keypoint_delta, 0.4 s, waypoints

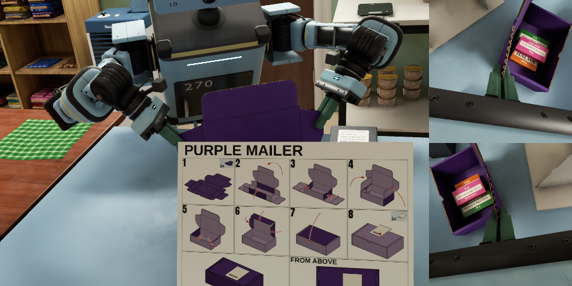R -123 520 985, 67 74 -11, -12 -4 -99, 2. L 190 521 1038, -59 74 -33, -44 4 90, 2. Base. Camera 695, -5 47 88, 99 10 0

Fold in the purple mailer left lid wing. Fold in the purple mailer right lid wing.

R518500546485500436472502449 L468501538537499444544500461 B500500500
